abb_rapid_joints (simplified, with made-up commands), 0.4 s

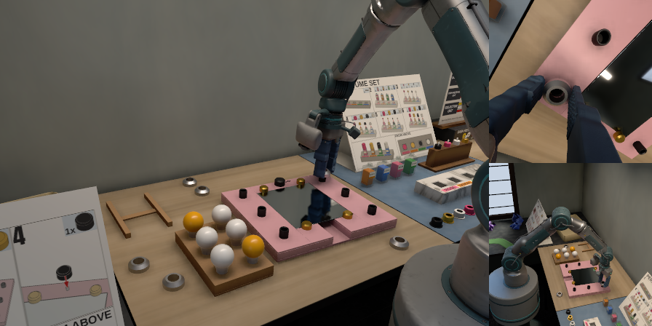R joints 8 41 96 7 46 -40, 598 -62 62, -4 9 -99, -44 89 10, 40. Torso joints 114. Base. Camera -226 569 514, 83 -40 -39, -42 -91 4
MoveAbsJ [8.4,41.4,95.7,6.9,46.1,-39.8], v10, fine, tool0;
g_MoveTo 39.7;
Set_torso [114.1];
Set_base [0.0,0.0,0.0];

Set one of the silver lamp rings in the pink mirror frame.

MoveAbsJ [8.5,42.2,95.9,7.1,45.1,-40.0], v30, fine, tool0;
g_MoveTo 30.0;
Set_base [0.0,0.1,0.0];
